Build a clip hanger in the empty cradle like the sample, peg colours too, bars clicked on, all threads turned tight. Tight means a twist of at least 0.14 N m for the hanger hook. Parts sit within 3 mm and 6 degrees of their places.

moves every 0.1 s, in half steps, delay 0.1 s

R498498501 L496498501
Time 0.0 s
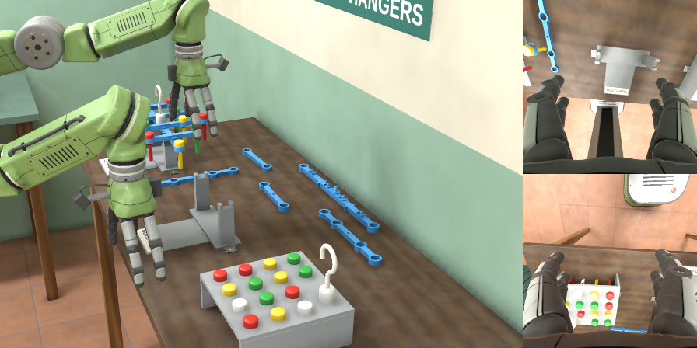C525 R445651497500600500454500589126t518426647i518574647m482574647r482426647e372614499 L461630604500600500546500411126t518574647i518426647m482426647r482574647e386583595

R498492501 L496492501
R498480501e502482501 L496480501e502480501
R496462501e502466501 L498462501e502464501
R496448501e502452501 L498448501e504452501
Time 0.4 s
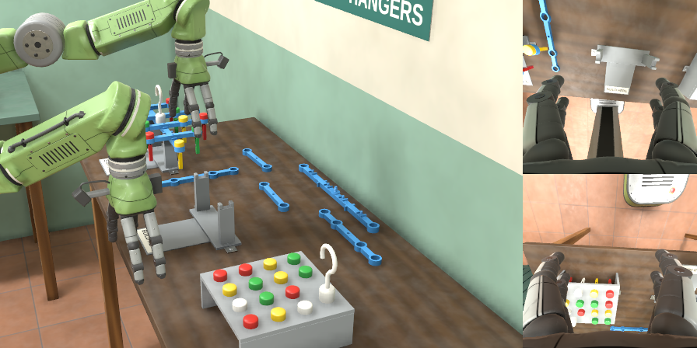C525 R446648497500600500454500589126t518426647i518574647m482574647r482426647e372613499 L461628604500600500546500411126t518574647i518426647m482426647r482574647e385581595

R496446499e502450501 L496446501e502452501
R498448501e504452501 L496448501e502450501
R498454501e504454501 L496452501e502452501
R498460501e502460501 L498460501e502458501
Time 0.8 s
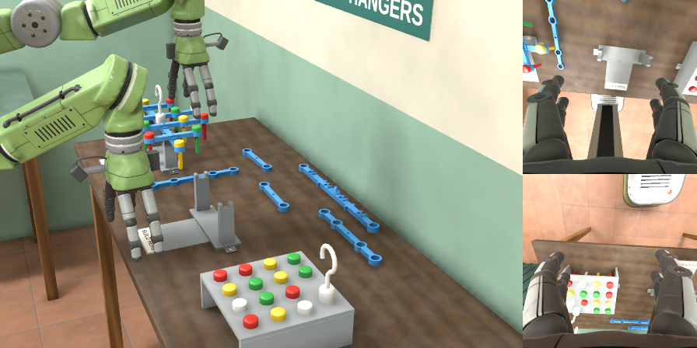C525 R445638497500600500454500589126t518426647i518574647m482574647r482426647e373603499 L461617604500600500546500411126t518574647i518426647m482426647r482574647e386571595

R498474501e500472500 L498474501e499470502
hold
hold
hold
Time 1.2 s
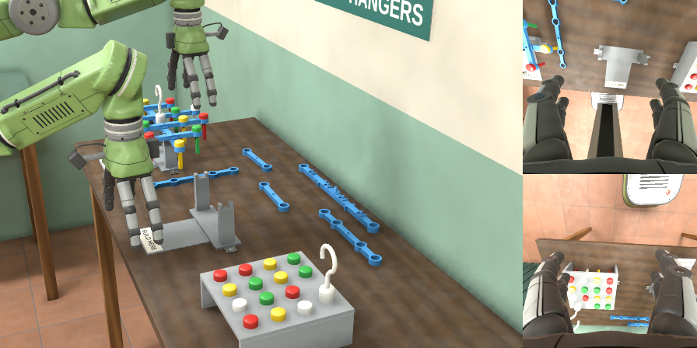C525 R445634497500600500454500589126t518426647i518574647m482574647r482426647e372597499 L461613604500600500546500411126t518574647i518426647m482426647r482574647e386565596

hold
Re500500500 Le500498500
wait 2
R496508522500488500500t500505500i500495500m500495500r500505500 L475506514500496500500t500495500i500505500m500505500r500495500
R495518546500476500500t500510500i500490500m500490500r500510500 L453514532500492500500t500489500i500511500m500511500r500489500
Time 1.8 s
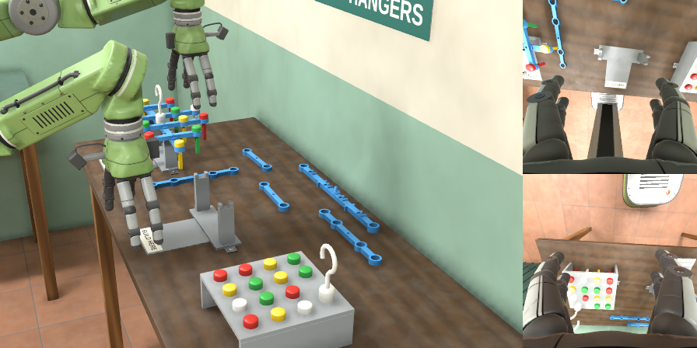C525 R445634497500600500454500589126t518426647i518574647m482574647r482426647e372597499 L461613604500600500546500411126t518574647i518426647m482426647r482574647e386565595

R495532576500460500500t500512500i500489500m500489500r500511500 L424524555500488500500t500488500i500512500m500512500r500488500
R496540594501450498500t500510500i500489500m500489500r500511500 L405528568500486500500t500490500i500511500m500511500r500489500
R494548607501444498500t500507500i500489500m500489500r500511500 L392534577500482500500t500493500i500511500m500511500r500489500
R495548611501442498500t500505500i500489500m500489500r500511500 L392534579499482502500t500495500i500511500m500511500r500489500
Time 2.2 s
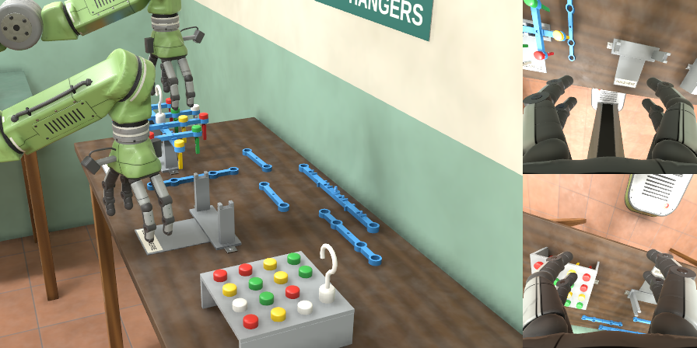C525 R445641513500600500430500571104t518440647i518560647m482560647r482440647e372601501 L446618615501600500554500416104t518560647i518440647m482440647r482560647e374574599

R495550611500442500500t500505500i500496500m500496500r500504500 L392534579499482502500t500495500i500511500m500511500r500489500
R498550610502440501500t500506500i500496500m500496500r500504500 L392536579499482502500t500494500i500511500m500511500r500489500
R498552610502440499500t500503500i500494500m500494500r500506500 L390538579501480502500t500493500i500511500m500511500r500489500
R498550610502440499500t500518500i500467496m500467496r500533496 L392536577501482502500t500492500i500511500m500511500r500489500
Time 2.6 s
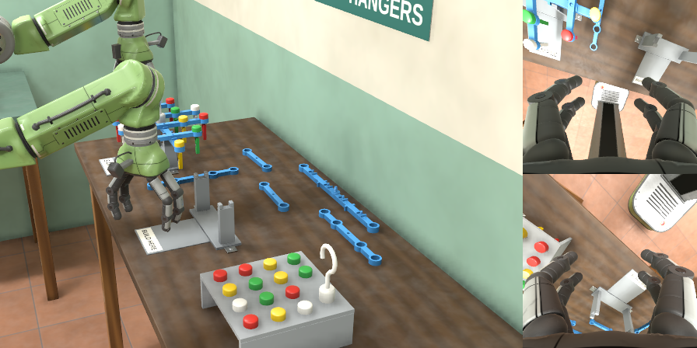C525 R445652535499600499407500537089t518447647i518552647m482552647r482448647e375606506 L424625631501600500564499423083t518553647i518454647m482454647r482546647e356583603

R495550611502440499500t500500499i500499500m500499500r500501500 L401532569501484502500t500491500i500512500m500512500r500488500
R497550612502442499500t500508499i500492499m500492499r500508499 L416528561499486502500t500491500i500512500m500512500r500488500
R498550610502442499500t500494499i500516500m500516500r500484500 L437520544499488502500t500491500i500512500m500512500r500488500
R498550608502442499500t500497500i500510500m500510500r500490500 L458514530t500490500i500507500m500507500r500493500
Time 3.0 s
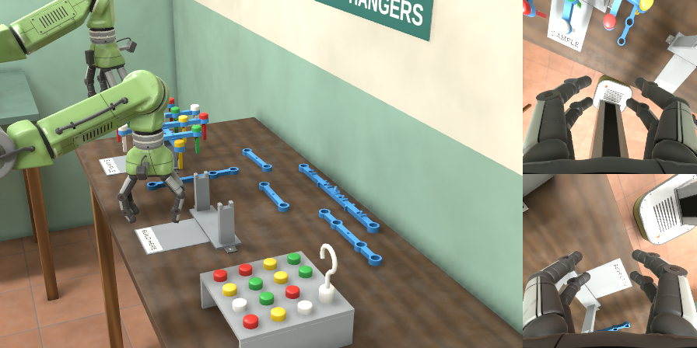C525 R444662558500600499400500496069t518455646i518539647m482539647r482460647e380609514 L406632644501600500572499431059t518542647i518467647m482467647r482533647e343588605

R499544598502446499500m500510500 L479506515501496502500t500488500i500506500m500506500r500494500
R498538585502452499500 Lt500488500i500504500m500504500r500496500
R499528562502466499500 Lt500495499i500509498m500509498r500491498
R499518541502478499500 Lt500480493i500531488m500531488r500469488
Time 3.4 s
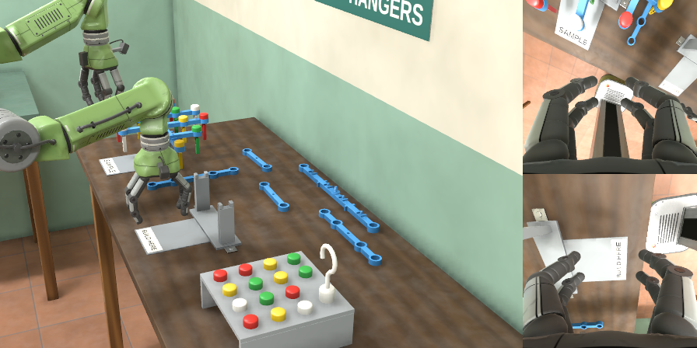C525 R444671577500600499408499461083t518450647i518550647m482550647r482450647e386609524 L402633648500600500574500433037t518528647i518475647m482475647r482525647e340589605

R499508518502488499500 Lt500498499i500503499m500503499r500497499
Lt500500501i500492502m500492502r500508502
hold
hold
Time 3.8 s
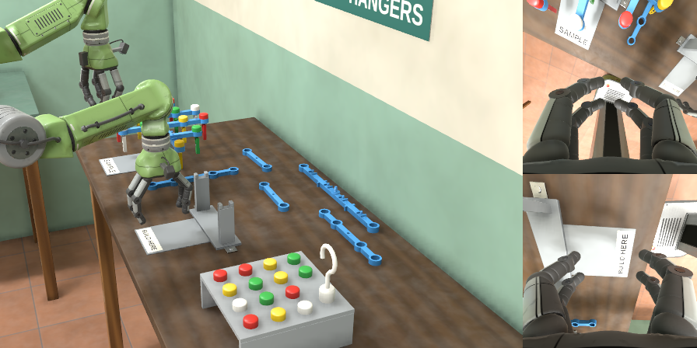C525 R444673581500600499411500454084t518450647i518550647m482550647r482450647e388609528 L402633647500600500574500433026t518523646i518481645m482481645r482519645e340589605

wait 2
R499498498 L499498498
hold
Le504518501
hold
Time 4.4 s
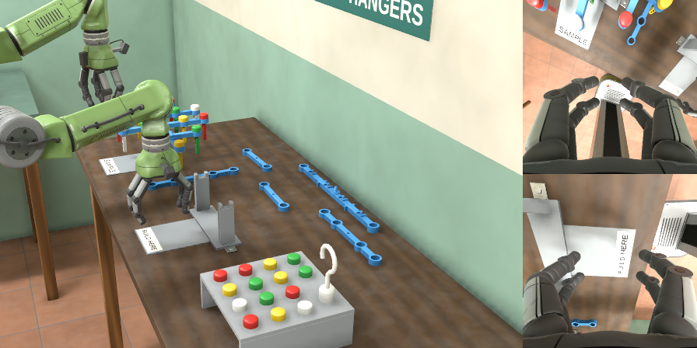C525 R444673581500600500411500454084t518450647i518550647m482550647r482450647e388609528 L402633647500600500574500433032t518524646i518476646m482476646r482524646e340589605

R499498498
hold
B501500500
L497498497 B506501499
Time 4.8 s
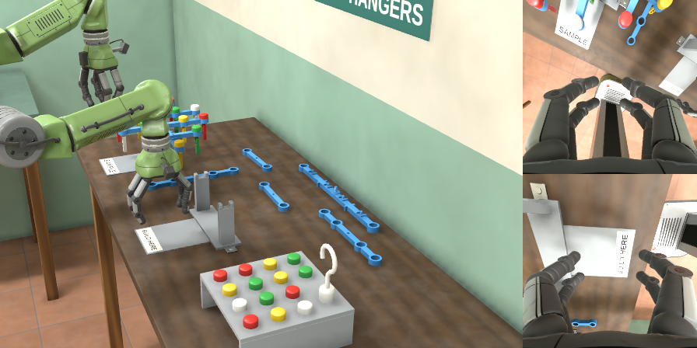C525 R444673581500600500411500454084t518450647i518550647m482550647r482450647e388609527 L402633647500600500574500433032t518524646i518476646m482476646r482524646e340590605

B513502498
B520504497
B526505497
B533506496
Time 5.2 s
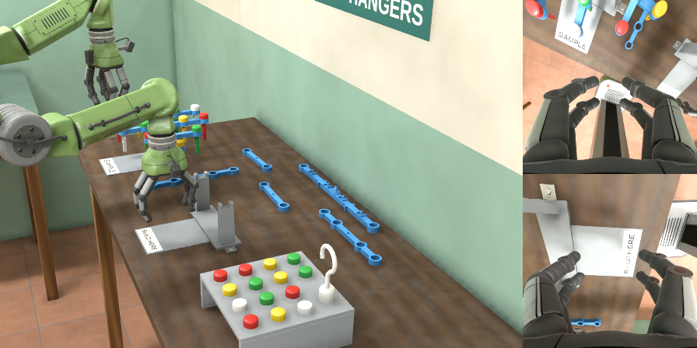C525 R448673583501600500411501455084t518450647i518550647m482550647r482450647e391609530 L407632650500600500574500432032t518524646i518476646m482476646r482524646e344590608

B539506495
B543507494
B547508493
B551509493
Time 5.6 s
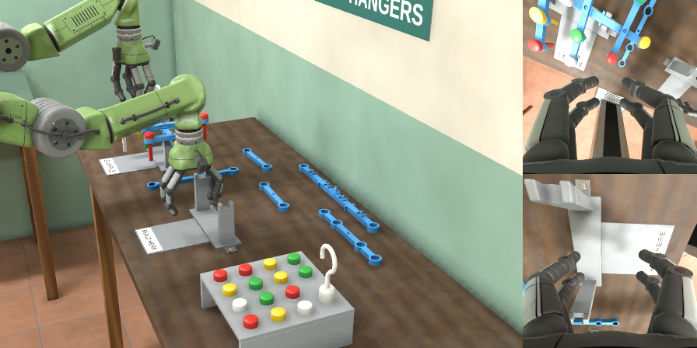C525 R463673592500600500410500456084t518450647i518550647m482550647r482450647e404609538 L422633659500600500573500431032t518524646i518476646m482476646r482524646e357590617

B555509492
B557509492
B558510492
B559510493
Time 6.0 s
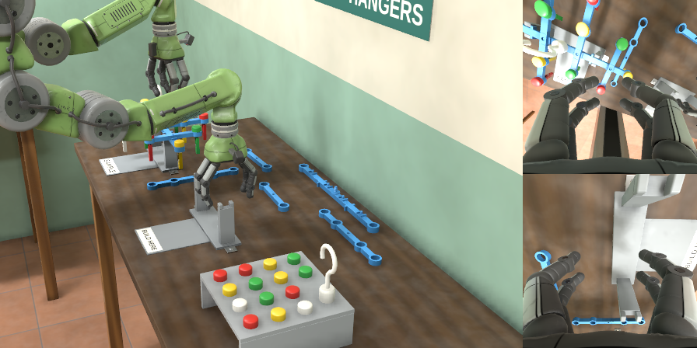C525 R482673602500600500409500458084t518450647i518550647m482550647r482450647e421609549 L443633670500600500571500430032t518524646i518476646m482476646r482524646e377590629

B559510492
B558510492
B555510492
B553509493
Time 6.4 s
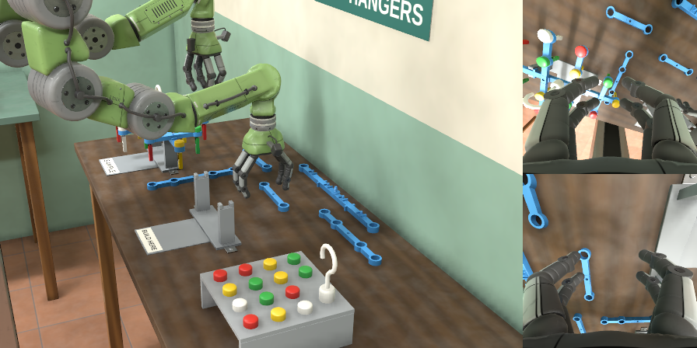C525 R503673613500600500408500460084t518450647i518550647m482550647r482450647e441609562 L465633682500600500570500428032t518524646i518476646m482476646r482524646e398590642

B549508493
B545507494
B540507495
B534506496
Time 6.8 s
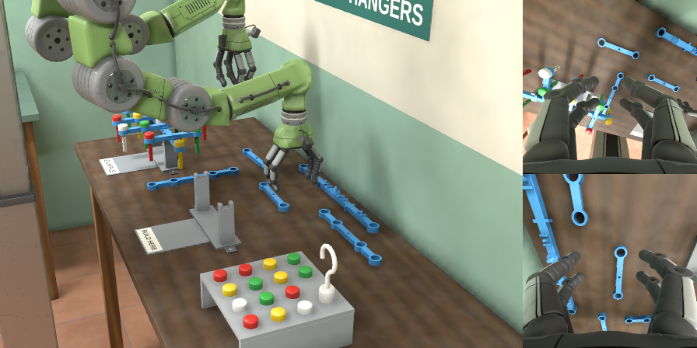C525 R521673621500600500408500462084t518450647i518550647m482550647r482450647e458609571 L484633691500600500568500427032t518524646i518476646m482476646r482524646e417590653

B528505496
B522504497
B516503498
B508501499
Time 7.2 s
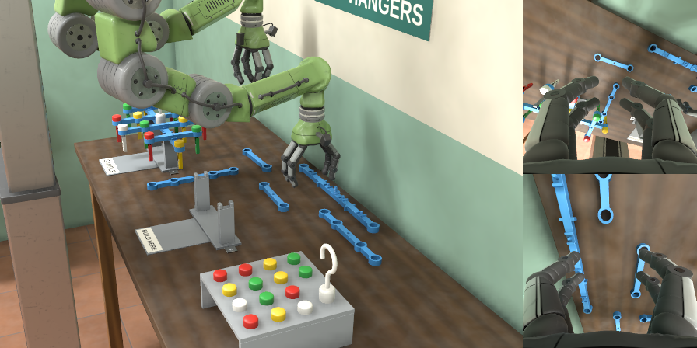C525 R530673626500600500407500463084t518450647i518550647m482550647r482450647e468609577 L494633696500600500567500426032t518524646i518476646m482476646r482524646e428590659

hold
hold
hold
hold
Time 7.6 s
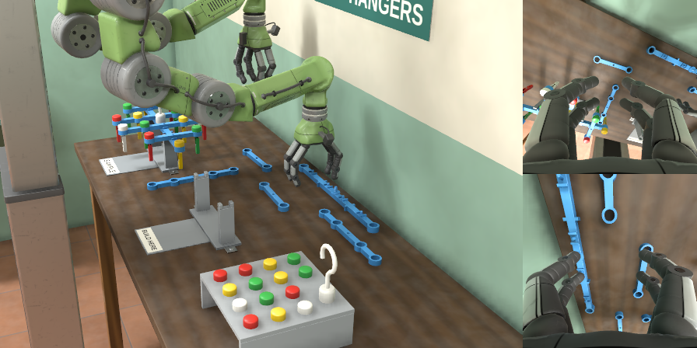C525 R531673626500600500407500463084t518450647i518550647m482550647r482450647e470609578 L495633696500600500567500426032t518524646i518476646m482476646r482524646e430590660

hold
hold
R511508513
R517518521
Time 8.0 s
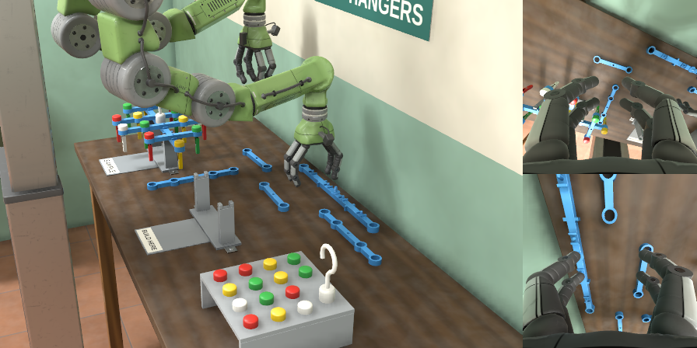C525 R531673626500600500407500463084t518450647i518550647m482550647r482450647e470609578 L496633696500600500567500426032t518524646i518476646m482476646r482524646e430590660

R513524518
R507524506
R500514500
R499506498
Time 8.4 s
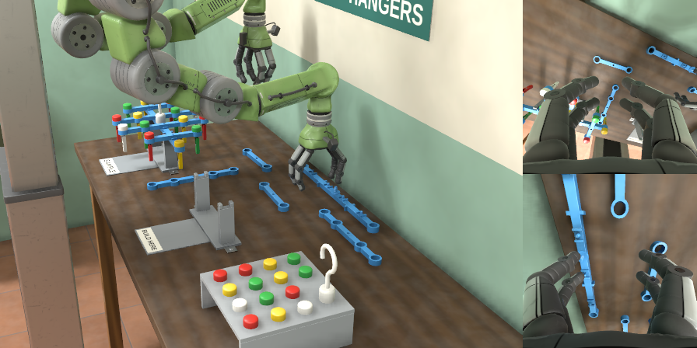C525 R534678630500600499407500463084t518450647i518550647m482550647r482450647e474608582 L496633696500600500567500426032t518524646i518476646m482476646r482524646e430590660

hold
hold
hold
R515506504
R531516509
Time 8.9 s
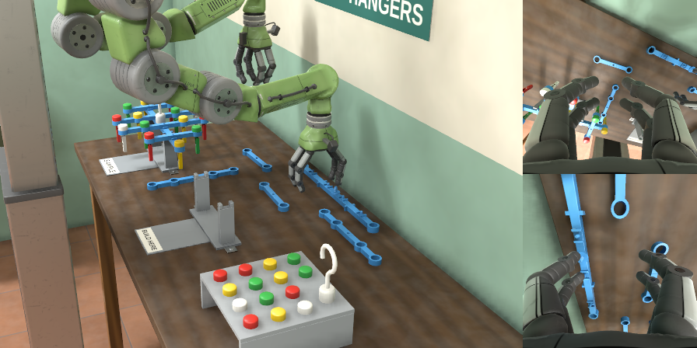C525 R534679630500600500407500463084t518450647i518550647m482550647r482450647e474609582 L496633696500600500567500426032t518524646i518476646m482476646r482524646e430590660

R529532508502500501500
R515544504t500505500i500498500m500497500r500502500
R504544501t500507500i500496500m500495500r500504500
R500532500m500495500
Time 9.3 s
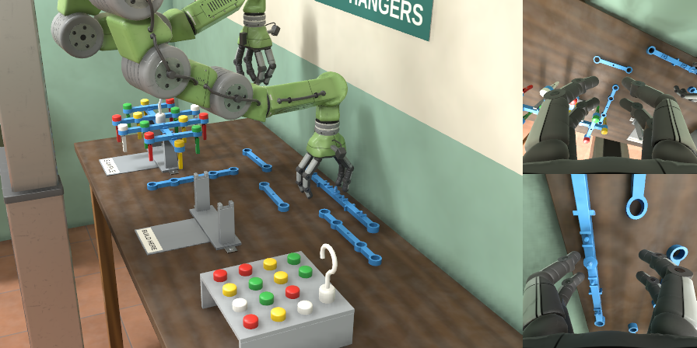C525 R539685631500600500407500463083t518451647i518550647m482550647r482450647e479607585 L496633696500600500567500426032t518524646i518476646m482476646r482524646e430590660

R497518497t500502500i500496500m500495500r500504500
Ri500496500m500495500r500505500
Rt500501500i500495500m500495500r500505500
Rt500504500i500495500m500495500
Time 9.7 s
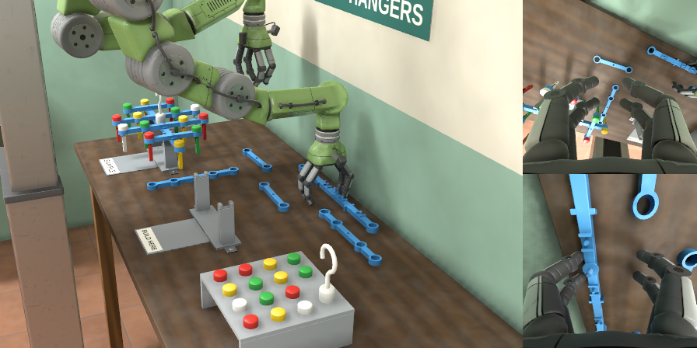C525 R540689632500600500407500463074t518456647i518546647m482544647r482454647e480608585 L495633696500600500567500426032t518524646i518476646m482476646r482524646e430590660

Ri500495500m500495500r500505500
Rt500505500i500495500m500495500r500505500
Rt500505500i500495500m500495500r500505500
Rt500505500i500495500m500495500r500505500
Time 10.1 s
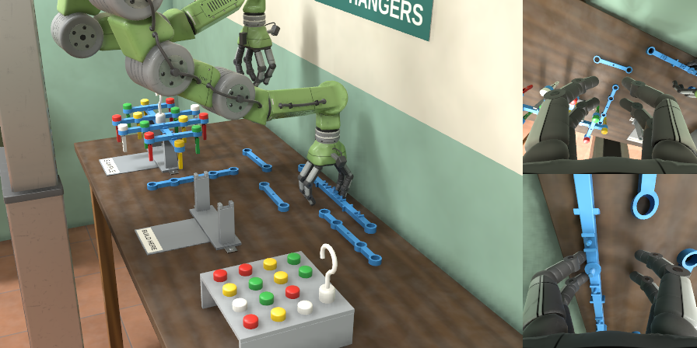C525 R540689632500600500407500463067t518460647i518543646m482539646r482458647e480608585 L495633696500600500567500426032t518524646i518476646m482476646r482524646e430590660

Rt500505500i500495500m500495500r500505500
Rt500505500i500495500m500495500r500505500
Rt500505500i500495500m500495500r500505500
Rt500505500i500495500m500495500r500505500
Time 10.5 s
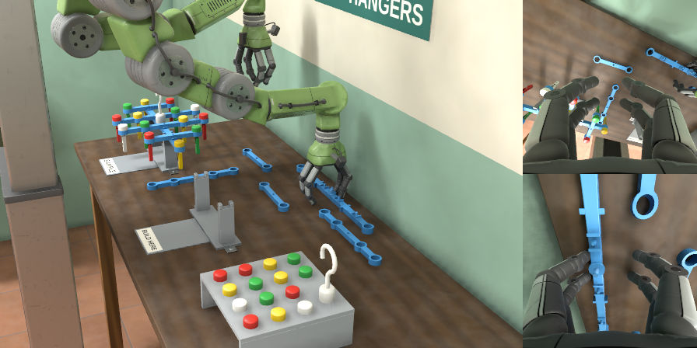C525 R540689632500600500407500463058t518466647i518540646m482535646r482461647e480608585 L495633696500600500567500426032t518524646i518476646m482476646r482524646e430590660

Rt500505500i500495500m500495500r500505500
Rt500505500i500495500m500495500r500505500
Rt500506500i500495500m500495500r500505500
Rt500506500i500495500m500495500r500505500
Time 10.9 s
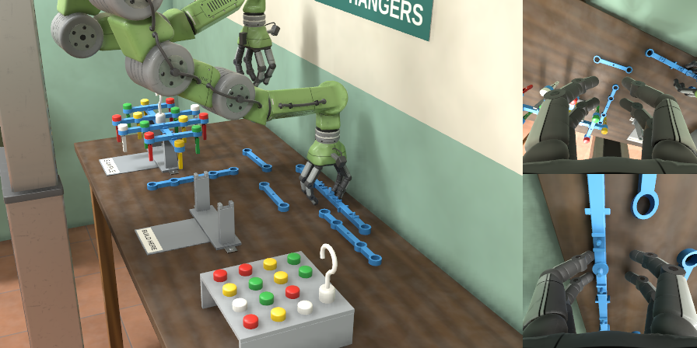C525 R540689632500600500407500463048t518472647i518536646m482531647r482466647e480608585 L495633696500600500567500426032t518524646i518476646m482476646r482524646e430590660

Rt500506500i500495500m500495500r500505500
Rt500506500i500495500m500495500r500505500
Rt500506500i500495500m500495500r500505500
Rt500506499i500495500m500495500r500505500
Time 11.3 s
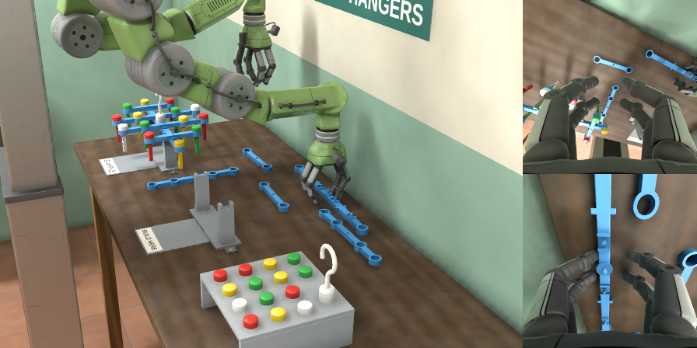C525 R540689632500600500407500463038t518478647i518531646m482526647r482471647e480608585 L495633696500600500567500426032t518524646i518476646m482476646r482524646e430590660

Rt500506499i500495500m500495500r500505500
Rt500506500i500495500m500495500r500505500
Rt500505500m500495500r500505500
Rt500505500i500495500m500495500r500505500
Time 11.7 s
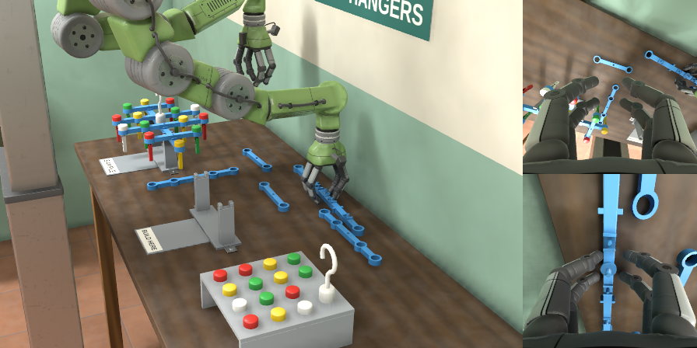C525 R540689632500600500407500463026t518484646i518526646m482521646r482476647e480608585 L495633696500600500567500426032t518524646i518476646m482476646r482524646e430590660

Rt500505500i500496500m500495500r500505500
Rt500505500i500496500m500495500r500505500
Rt500505500i500496500m500495500r500505500
Rt500500499i500496500m500501500r500505500
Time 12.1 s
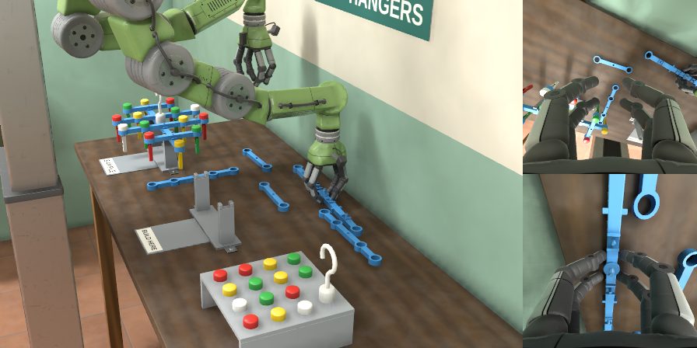C525 R540689632500600500407501463017t518489647i518522646m482516647r482482647e480608585 L496633696500600500567500426032t518524646i518476646m482476646r482524646e430590660

Ri500496500r500505500
R497504497i500500501r500505500
Rt500512495i500485494m500483493r500515493
Rt500530483i500460477m500459475r500539475
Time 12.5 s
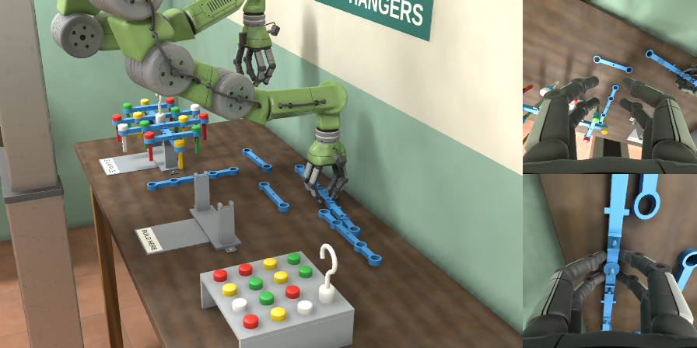C525 R540689632500600501407501463015t518489646i518519647m482517647r482486647e480608585 L495633696500600500567500426032t518524646i518476646m482476646r482524646e430590660

R497500497t500540469i500445454m500446452r500552452
R497490497t500541465i500445449m500445446r500553447
R499480498i500445450m500445447r500552448
R498468499t500540466r500551449
